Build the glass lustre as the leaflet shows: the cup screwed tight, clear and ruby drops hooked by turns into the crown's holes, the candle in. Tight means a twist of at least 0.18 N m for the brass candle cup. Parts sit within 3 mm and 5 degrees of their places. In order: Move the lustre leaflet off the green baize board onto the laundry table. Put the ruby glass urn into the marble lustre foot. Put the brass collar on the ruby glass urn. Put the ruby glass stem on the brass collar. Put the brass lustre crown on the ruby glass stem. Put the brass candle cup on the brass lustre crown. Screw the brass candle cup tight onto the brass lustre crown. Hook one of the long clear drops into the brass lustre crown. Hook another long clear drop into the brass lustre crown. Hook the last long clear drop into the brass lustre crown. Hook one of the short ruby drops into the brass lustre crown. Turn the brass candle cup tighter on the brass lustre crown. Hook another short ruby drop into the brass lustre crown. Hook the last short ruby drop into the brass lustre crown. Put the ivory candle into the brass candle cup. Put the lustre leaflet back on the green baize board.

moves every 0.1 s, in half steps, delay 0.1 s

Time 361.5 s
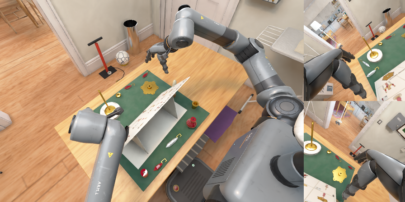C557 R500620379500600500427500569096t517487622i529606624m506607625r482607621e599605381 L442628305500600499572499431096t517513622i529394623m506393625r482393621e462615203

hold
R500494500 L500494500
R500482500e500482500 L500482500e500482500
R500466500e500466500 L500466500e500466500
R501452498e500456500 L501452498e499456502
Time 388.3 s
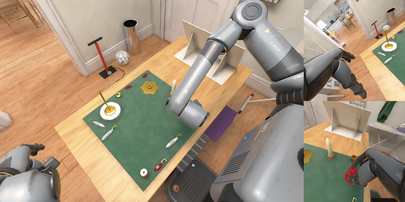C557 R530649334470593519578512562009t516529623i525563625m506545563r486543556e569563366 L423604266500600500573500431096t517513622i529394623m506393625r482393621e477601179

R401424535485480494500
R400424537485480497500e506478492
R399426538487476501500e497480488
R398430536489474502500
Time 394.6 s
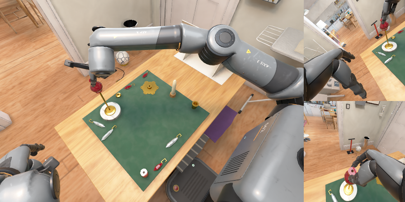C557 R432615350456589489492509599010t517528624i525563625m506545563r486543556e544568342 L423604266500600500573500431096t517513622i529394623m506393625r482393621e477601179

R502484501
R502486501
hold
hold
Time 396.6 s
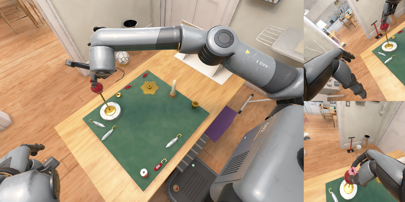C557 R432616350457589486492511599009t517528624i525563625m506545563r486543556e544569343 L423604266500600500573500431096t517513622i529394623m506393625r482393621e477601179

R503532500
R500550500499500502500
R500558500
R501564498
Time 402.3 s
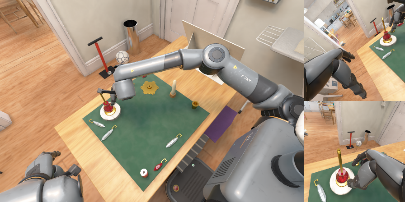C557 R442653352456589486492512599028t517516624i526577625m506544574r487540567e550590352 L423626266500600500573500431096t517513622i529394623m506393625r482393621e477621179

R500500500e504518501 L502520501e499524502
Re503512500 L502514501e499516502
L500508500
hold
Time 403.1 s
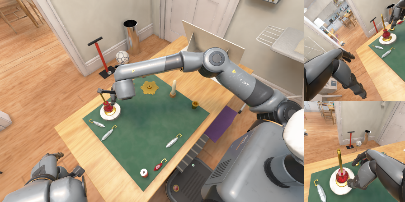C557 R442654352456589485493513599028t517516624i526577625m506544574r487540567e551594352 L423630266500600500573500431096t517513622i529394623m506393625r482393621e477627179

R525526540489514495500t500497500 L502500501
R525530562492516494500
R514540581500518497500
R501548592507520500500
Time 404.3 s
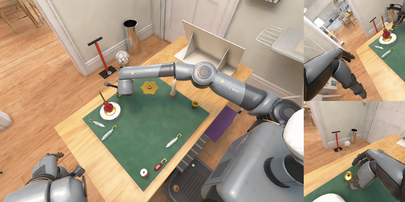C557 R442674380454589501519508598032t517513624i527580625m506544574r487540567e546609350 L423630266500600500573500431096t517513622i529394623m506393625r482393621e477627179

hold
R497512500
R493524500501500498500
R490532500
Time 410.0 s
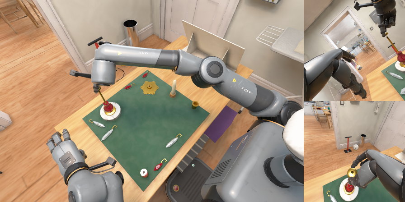C557 R432626351455589492500509600017t517522624i525567625m506545564r486543557e542589336 L422630287459582539559557443096t517513622i529394623m506393625r482393621e484650180

R505506493504500505500
R505506496
R502504497
R500504500
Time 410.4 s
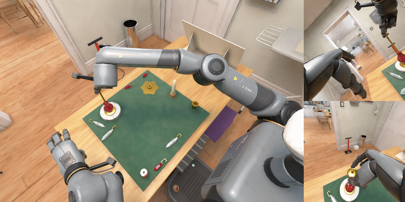C557 R432627350453588493500508600017t517522624i525567625m506545564r486543557e543588338 L422630287459582539559557443096t517513622i529394623m506393625r482393621e484650180

R500504500
R502504501
R503506500
R500508500
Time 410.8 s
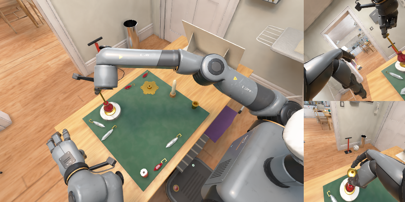C557 R432628350453588493500508600017t517522624i525567625m506545564r486543557e543589338 L422630286459582539559557443096t517513622i529394623m506393625r482393621e484650180

R500508500
R501506498
hold
hold
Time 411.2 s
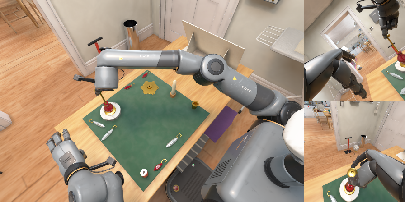C557 R432629350453588493500508600017t517523624i525567625m506545564r486543557e544589338 L422630287459582539559557443096t517513622i529394623m506393625r482393621e484650180

hold
hold
hold
R500498497
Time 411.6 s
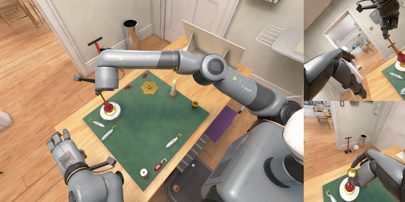C557 R432629350453588493500508600017t517523624i525567625m506545564r486543557e544589338 L422630287459582539559557443096t517513622i529394623m506393625r482393621e484650180

hold
hold
R501518498
R501538498
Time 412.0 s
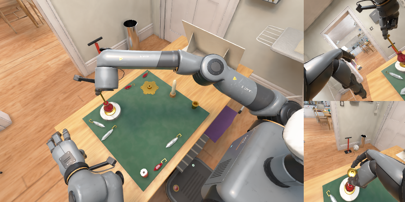C557 R432629350453588493500508600016t517523624i525567625m506545564r486543557e543589338 L422630287459582539559557443096t517513622i529394623m506393625r482393621e484650180

R501558498
R501576498500500500500 L500500500
R497576500t499507498i499492498
R498570499t499504499
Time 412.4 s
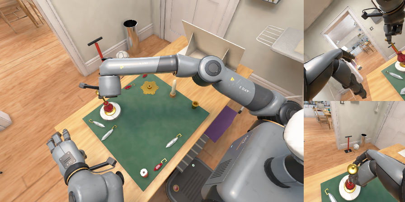C557 R432641350453588493500508600004t519531622i525559623m506545564r486543557e543593340 L422630286459582539559557443096t517513622i529394623m506393625r482393621e484650180

R501558498
R501544498t501504500i500495499
R501532498
R501518498
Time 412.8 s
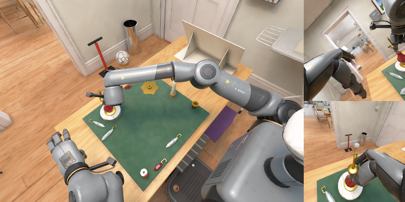C557 R432654350452588493500508600002t517533622i524557623m506545564r486543557e542598341 L423630286459582539559557443096t517513622i529394623m506393625r482393621e484650180

R501508498t500501499i500498499
Rt500499500i500500499
Rt500498500i500501500
Rt500498500i500502500
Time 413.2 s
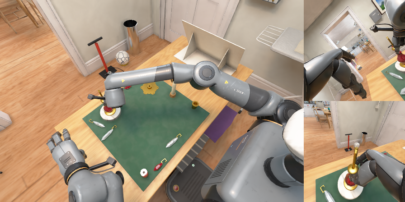C557 R432656350452588493500508600003t517532622i525558623m506545564r486543557e542599341 L423630287459582539559557443096t517513622i529394623m506393625r482393621e484650180

Rt500497500i500502500
Rt500494500i501507500m500500502r500499501
Rt500487501i502516501m500499505r500499505
Rt500487501i502519501m500500506r500497507
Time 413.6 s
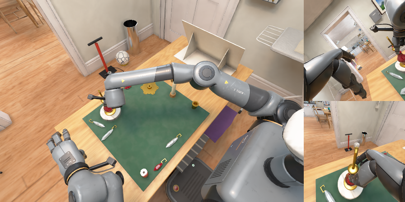C557 R432656350452588493500508600008t517528622i525562623m506545564r486543557e542599341 L422630286459582539559557443096t517513622i529394623m506393625r482393621e484650180

Ri502517500m500500506r500498507
Ri501506500m500500506
Ri500498500r500500503
Ri500495501
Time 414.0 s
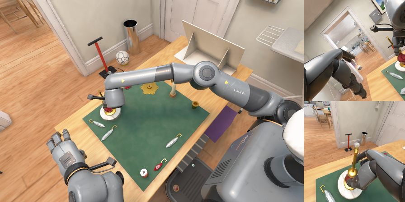C557 R432656350452588493500508600031t517516623i527582624m506544572r487540565e542599341 L423630286459582539559557443096t517513622i529394623m506393625r482393621e484650180

Rm500500501
hold
hold
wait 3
R499500502
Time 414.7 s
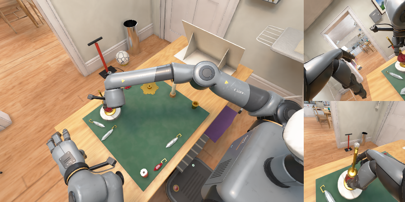C557 R432656350452588493500508600029t517515623i526577625m506544575r487540567e542599341 L423630286459582539559557443096t517513622i529394623m506393625r482393621e484650180

hold
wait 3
Lr501508501
Lr503537497
Lr505562472
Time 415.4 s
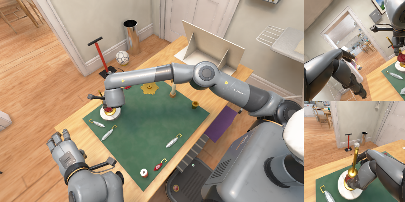C557 R432656350452588493500508600029t517515623i526577625m506544575r487540567e542600341 L423630286459582539559557443096t517513622i529394623m506393625r482395621e484650180

Lr504553452
Lr501527455
hold
Lr500501492
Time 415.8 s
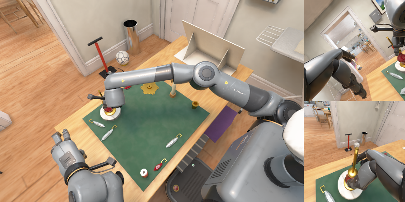C557 R432656350452588493500508600029t517515623i526577625m506544575r487540567e542600341 L423630286459582539559557443096t517513622i529394623m506393625r487460578e484650180

Lr500500495
R507496500t500497500i500503500 L503504502496504502500t500495501i499505501m500506500r500499496
R516488502 L509512509489512502500t500489502i499511501m500511500
R528478503 L520522514478524504500t500486502i499511501m500512500
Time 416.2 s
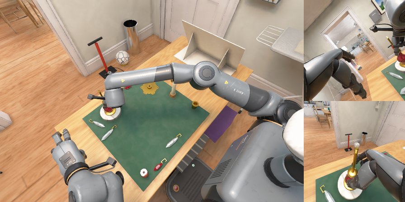C557 R432656350452588493500508600030t517515623i526578625m506544575r487540567e542599342 L423630287459582539558557442096t517512622i529396624m506394625r487460568e484650180

R538470502 L532530518465538504500t500489501i499512500m500512500
R538470502 L544534514457550506500i499512500m500512500
R532476503 L556536508453560508500i499511500m500512500
R520484502 L564536499453564508500t500497498i499510500m500511500
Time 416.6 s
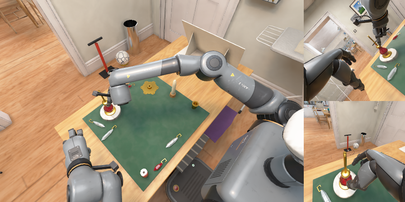C557 R439651350452588494500507600033t517513623i527580625m506544575r487540567e548592348 L429637289465589528538541417070t517497625i527412625m506411625r487460567e482639177

L570532488454568506500t500492499i500505500m500505500
R501500498 L577530479458570504500t500490500i500504500m500504500
L580530474462572502500t500498500
L586530468464574499500t500489500i499507499m500508499r500500498
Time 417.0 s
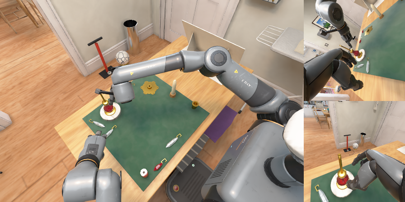C557 R442649351452588493500508600033t517513623i527580625m506544575r487540567e550590349 L444645287469594513489510401054t517490624i526421625m506420625r487460567e480628176

L590530463467576494500t500496500i500501500m500501500r500501500
L592532460471578489500t500499500r500500501
L593538459474578484500t500501500i500497500r500500501
L592540457479574478500
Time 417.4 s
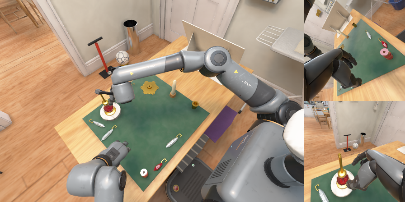C557 R442649350452588493500508600033t517513623i527580625m506544575r487540567e550590349 L463652278477597506438490423045t517485624i526424625m506423624r487460566e479627177

L585540460484566474500t500499500
L570536467490554476500
L551526477493538483500
L529516486495522489500
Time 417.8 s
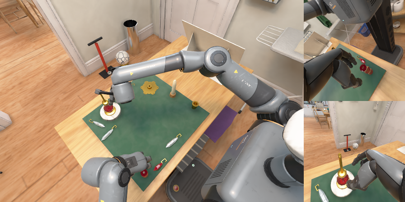C557 R442649351452588493500508600033t517513623i527580625m506544575r487540567e550590349 L482660270495600502407496463046t517485624i526422624m506422625r487460567e477631180

hold
hold
hold
hold
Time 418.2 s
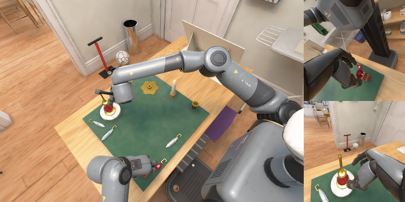C557 R442649350452588493500508600033t517513623i527580625m506544575r487540567e550590349 L486662268499600501404500472046t517485624i526422624m506422625r487460567e477632180

hold
L503512500498500499500
L504524498
L501530498498500499500
L501532498
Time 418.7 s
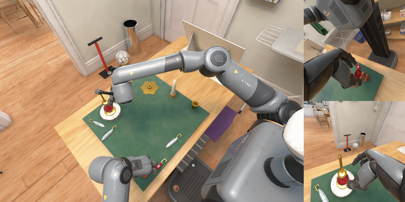C557 R442649351452588493500508600033t517513623i527580625m506544575r487540567e550590349 L486665268500600500404500472046t517485624i526422624m506422625r487460567e477633180

L501528498
L501524498
L500514500
hold
